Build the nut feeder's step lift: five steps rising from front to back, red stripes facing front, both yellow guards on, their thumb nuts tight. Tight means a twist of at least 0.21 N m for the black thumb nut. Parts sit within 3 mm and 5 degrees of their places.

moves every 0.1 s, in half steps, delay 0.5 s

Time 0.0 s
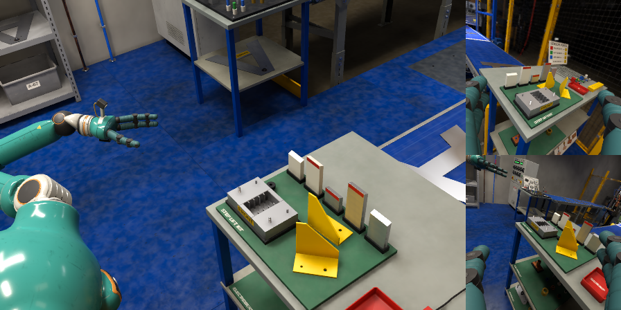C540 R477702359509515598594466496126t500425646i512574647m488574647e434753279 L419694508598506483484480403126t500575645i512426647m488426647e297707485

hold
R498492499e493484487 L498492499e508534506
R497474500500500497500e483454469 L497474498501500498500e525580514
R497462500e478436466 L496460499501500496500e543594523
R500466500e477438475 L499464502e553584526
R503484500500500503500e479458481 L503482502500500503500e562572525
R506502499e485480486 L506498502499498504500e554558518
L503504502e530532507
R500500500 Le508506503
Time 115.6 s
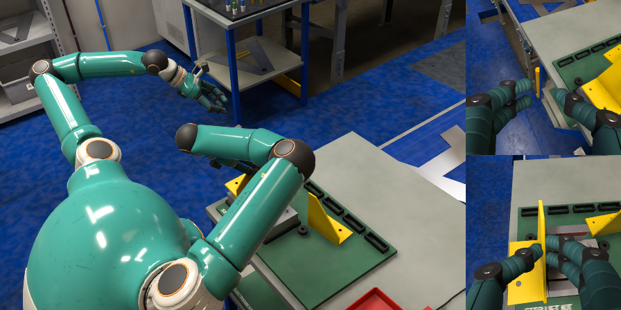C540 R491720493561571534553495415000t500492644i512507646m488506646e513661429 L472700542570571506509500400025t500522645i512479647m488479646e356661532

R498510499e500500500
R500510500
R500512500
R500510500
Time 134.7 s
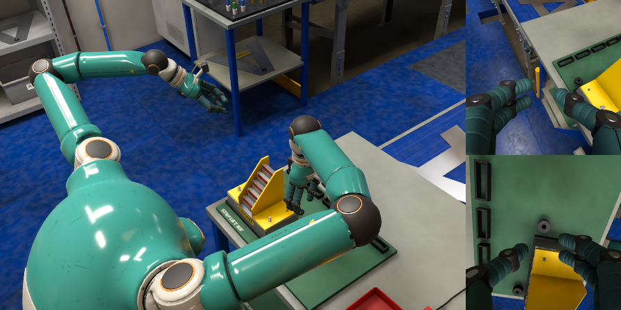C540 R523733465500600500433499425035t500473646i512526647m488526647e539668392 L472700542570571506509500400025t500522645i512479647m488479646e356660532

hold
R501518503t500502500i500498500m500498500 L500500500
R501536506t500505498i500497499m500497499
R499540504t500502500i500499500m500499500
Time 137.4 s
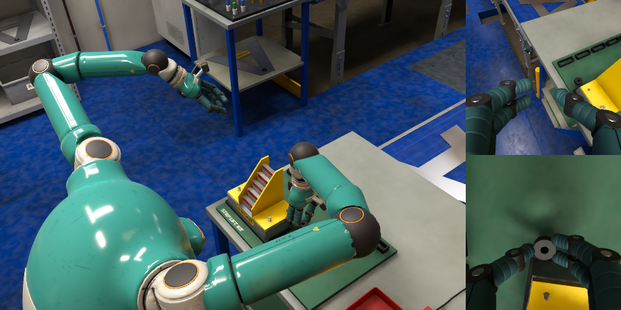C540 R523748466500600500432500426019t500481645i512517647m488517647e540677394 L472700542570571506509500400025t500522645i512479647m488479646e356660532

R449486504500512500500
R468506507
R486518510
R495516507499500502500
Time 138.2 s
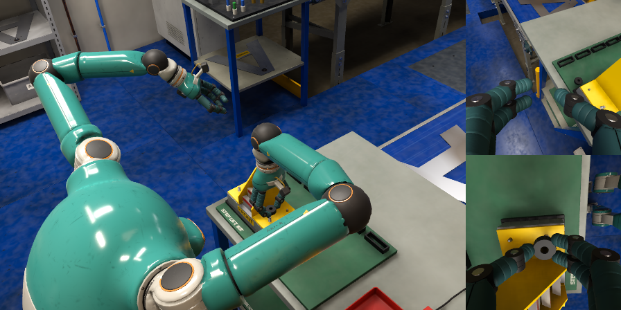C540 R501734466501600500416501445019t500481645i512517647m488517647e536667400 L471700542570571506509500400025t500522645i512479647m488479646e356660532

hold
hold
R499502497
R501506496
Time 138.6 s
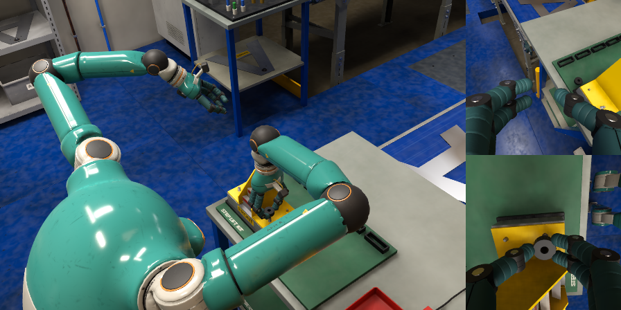C540 R501737467500600500416500445019t500481645i512517647m488517647e535668401 L472700542570571506509500400025t500522645i512479647m488479646e356660532

R501508496
R500508500
R500508500
R500508500
R500510500
R500512500
R500512500
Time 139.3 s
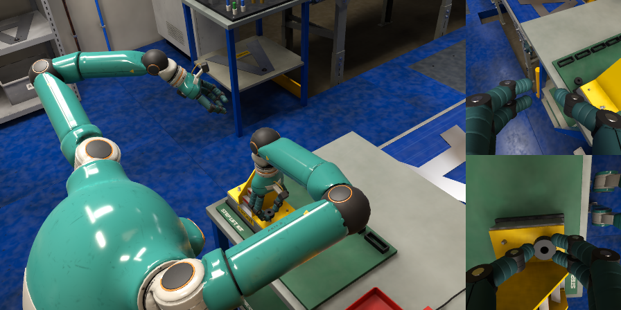C540 R501738466500600500416500445019t500481645i512517647m488517647e536669401 L472700542570571506509500400025t500522645i512479647m488479646e356660532

R500510500
R500500500
hold
hold
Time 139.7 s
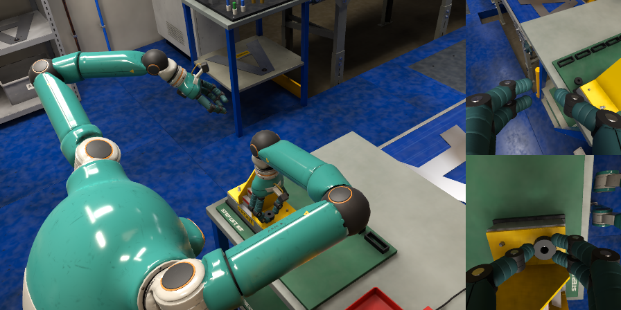C540 R501740467500600500416500445019t500481645i512517647m488517647e536670401 L472700542570571506509500400025t500522645i512479647m488479646e356660532

hold
hold
hold
Rt500508497i500494498m500494498
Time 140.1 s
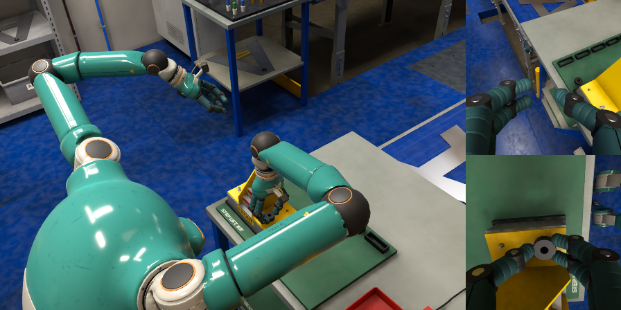C540 R501741466500600500416500445019t500481645i512517647m488517647e536671401 L472700542570571506509500400025t500522645i512479647m488479646e356660532

R501500503t500503499i500498499m500498499
R499500512t500499500i500501500m500501500
R494500520t500498500i500502500m500502500
R488500525t500497500i500501500m500502500
R482500519
R480500491t500499500
R484500463i500499499m500502500
R508500452
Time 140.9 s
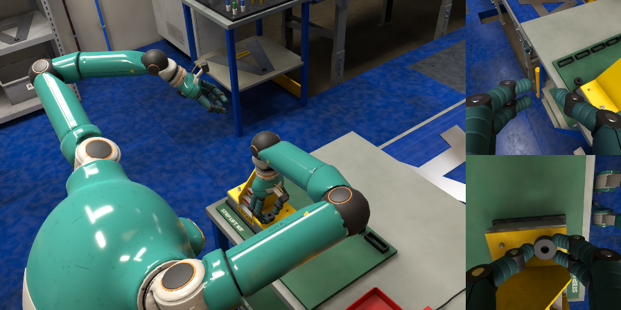C540 R501741467500600499416500445020t500481645i512519647m488518647e536671402 L472700541570571506509500400025t500522645i512479647m488479646e356660532

R532502457i500501500m500501500
R544504479t500510498
R544500513t500509498
R522500542t500502500
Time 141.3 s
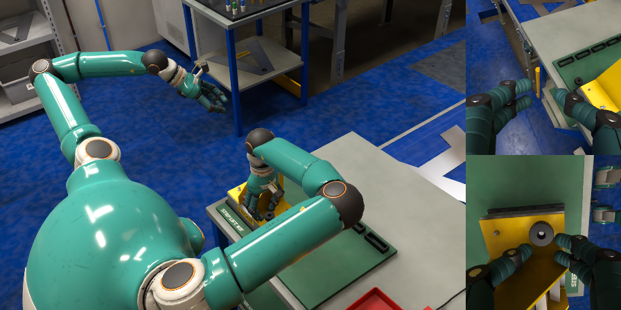C540 R497741469500600500416500445025t500478645i512521647m488520647e534671405 L471700542570571506509500400025t500522645i512479647m488479646e356660532

R497500554t500499500
R472502541m500488498
R455502523m500485497
R460502492i500489498m500492498
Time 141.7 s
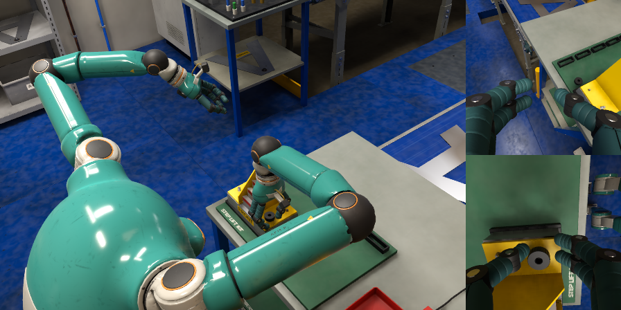C540 R503741462500600500416500445027t500477645i512521647m488521647e538671397 L472700541570571506509500400025t500522645i512479647m488479646e356660532

R473500462i500492498m500499500
R506500453i500498499
R533502455m500502501
R545502480t500510498
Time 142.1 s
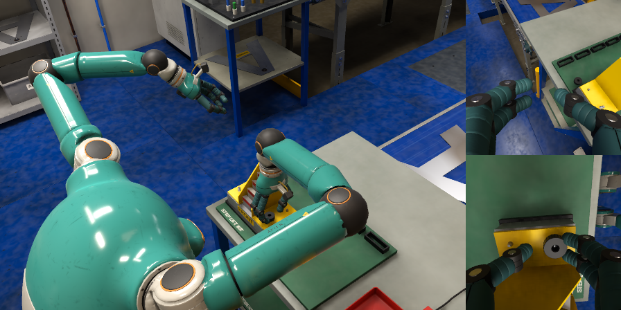C540 R502741469500600499417499445033t500478645i512531648m488526648e535672404 L471700541570571506509500400025t500522645i512479647m488479646e356660532

R544500513t500509499i500501501m500501500e502498494
R522500542t500502500
R497500554t500499500
R472502541m500488498
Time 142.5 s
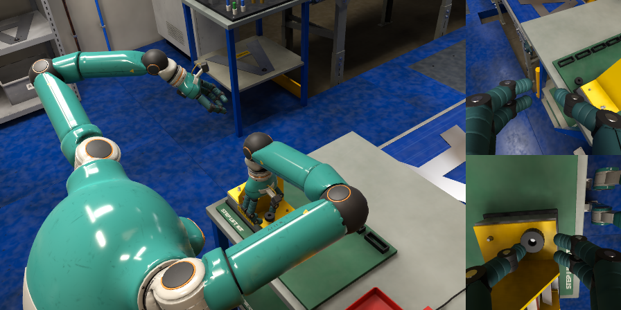C540 R498741466501600501416501445033t500469647i512520646m488520646e536671401 L471700542570571506509500400025t500522645i512479647m488479646e356660532

R455502523i500495499m500485497
R460502492i500489497m500492498
R475500461i500492498m500499500
R507500451i500498500m500502501
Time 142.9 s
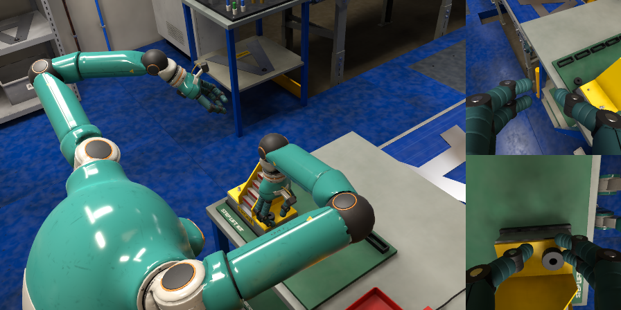C540 R505741466500600499417499445030t500479645i512521647m488532648e537671399 L471700541570571506509500400025t500522645i512479647m488479646e356660532

R532502457i500501501
R544502482t500509498
R543500515t500508499i500501500
R521500541t500502500
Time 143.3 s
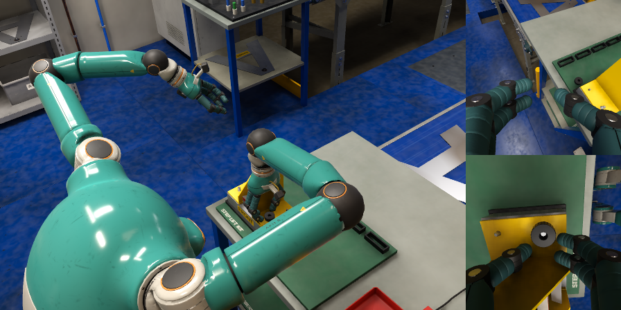C540 R498741469500600499416500445026t500478645i512523647m488519646e534671405 L472700542570571506509500400025t500522645i512479647m488479646e356660532

R497502554
R473502542m500488498
R455502523t500499500i500495499m500485497
R458502491i500489498m500492498
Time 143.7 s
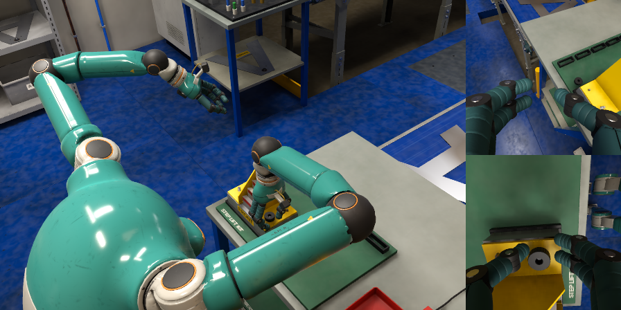C540 R503741462500600500416500445028t500476645i512521647m488521647e538671397 L472700541570571506509500400025t500522645i512479647m488479646e356660532

R473500462i500492498m500499500
R507500451i500498499
R533502455m500502500
R545502480t500509498i500501500m500502500
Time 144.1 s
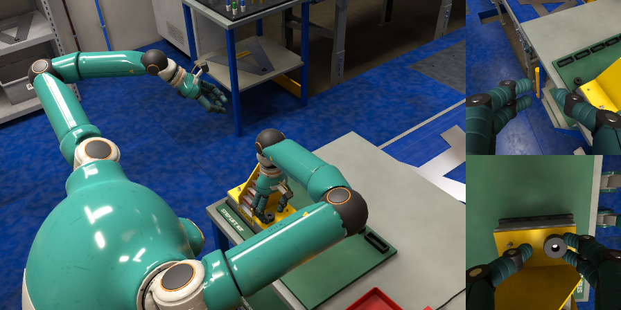C540 R502741469500600499417499445033t500478645i512531648m488526648e535672404 L471700541570571506509500400025t500522645i512479647m488479646e356660532

R545500516t500508498e501500498
R522500542t500502500i500501501e490498525
R496500553
R472502541m500487499
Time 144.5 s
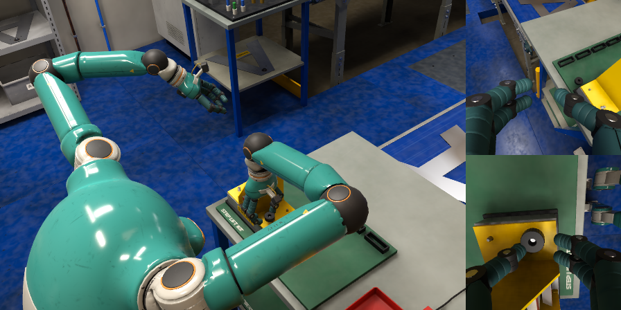C540 R498741466501600501416501445033t500469647i512520646m488520646e536671401 L471700542570571506509500400025t500522645i512479647m488479646e356660532

R455502523t500499500m500484498
R460502492i500489498m500492499
R474500463m500499499
R506500453i500498499m500502500
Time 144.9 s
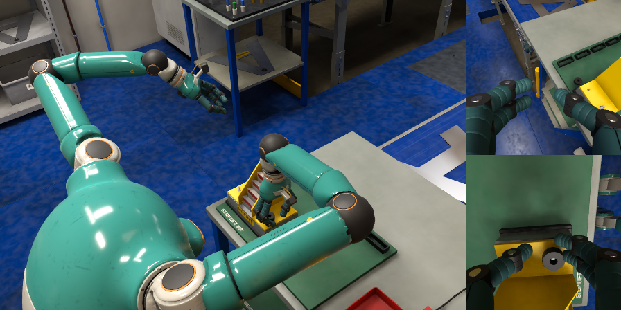C540 R505741466500600499417499445031t500479645i512521646m488532648e537671399 L471700541570571506509500400025t500522645i512479647m488479646e356661532

R532502457
R545504480t500509498i500501500
R543500515t500508498
R522500542t500502500
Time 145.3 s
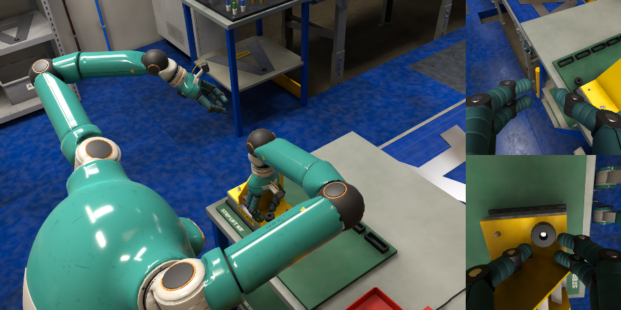C540 R498742469500600499416500445026t500477645i512523647m488519646e534671405 L472700542570571506509500400025t500522645i512479647m488479646e356661532

R497500554
R473502542m500487498
R455502523m500485497
R458502491i500489498m500493498
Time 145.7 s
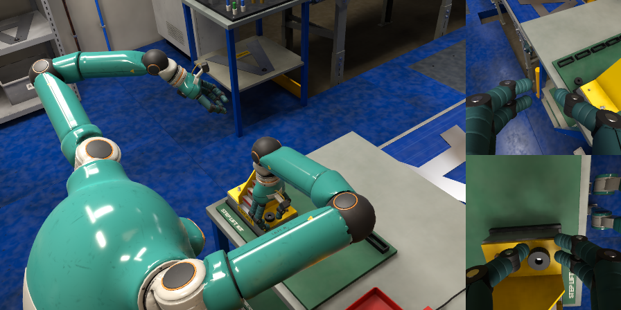C540 R503741462500600500416500445028t500476646i512521646m488521646e538671397 L472700541570571506509500400025t500522645i512479647m488479646e356660532

R474500460i500492499m500499500
R507500451i500498500m500502501
R535502456
R545504480t500509498i500501500
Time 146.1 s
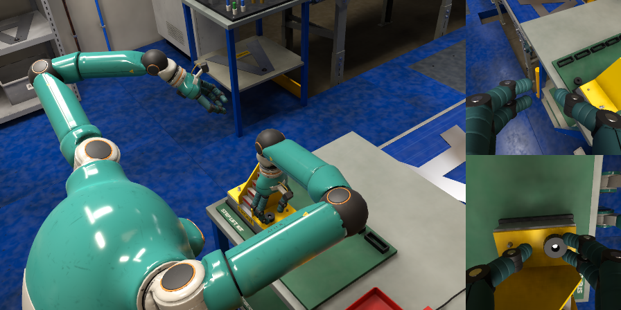C540 R502741469500600499417499445033t500478645i512531648m488526647e535672404 L471700541570571506509500400025t500522645i512479647m488479646e356660532

R543500515t500508498e501498496
R522500542t500502499
R497500554
R471502543t500499500m500487497
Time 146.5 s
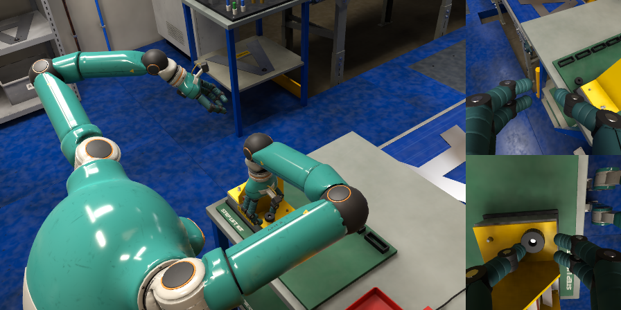C540 R498741466501600501416501445033t500469647i512520646m488520646e536671401 L471700542570571506509500400025t500522645i512479647m488479646e356660532

R454500524m500484497
R458502493i500489498m500492498
R475500461m500499500
R507498451i500498500m500502501
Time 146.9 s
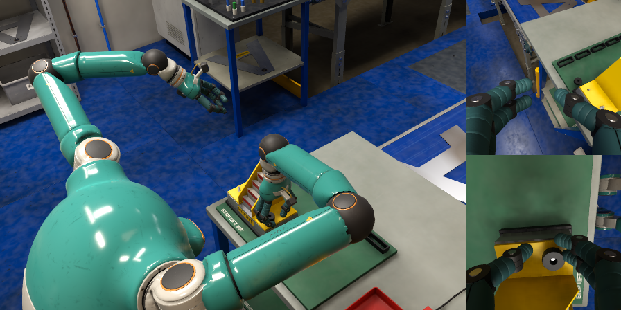C540 R505741466500600499417499445031t500479645i512521646m488533648e537671399 L471700541570571506509500400025t500522645i512479647m488479646e356660532

R532502457t500503500
R544504482t500509499
R544500510t500508499i500501500
R529500518t500502499
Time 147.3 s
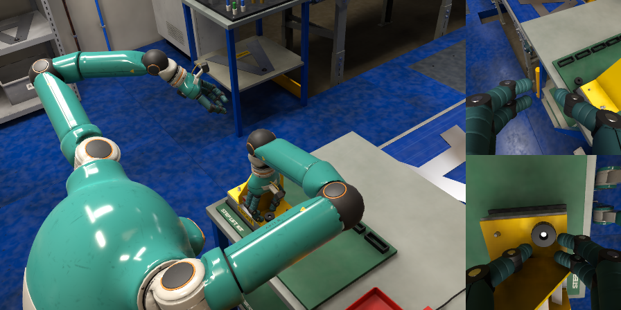C540 R498742470500600499416500445026t500478645i512523647m488519646e534671405 L472700542570571506509500400025t500522645i512479647m488479646e356660532

hold
Rt500498500m500490498
Rm500487497
R504502508m500485497
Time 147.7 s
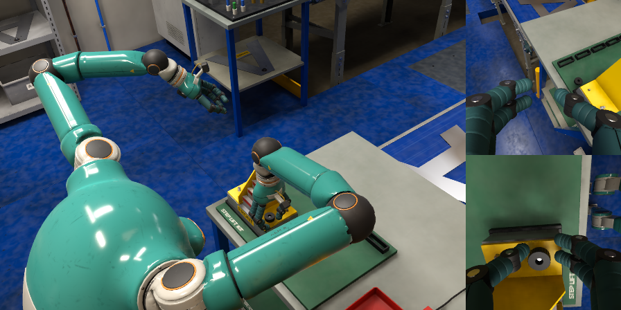C540 R503742462500600500416500445028t500476646i512521647m488521647e538671397 L472700541570571506509500400025t500522645i512479647m488479646e356660532

R498502528m500484496
R489500548m500482496
R471500543m500479495
R457500524504502498500m500477494
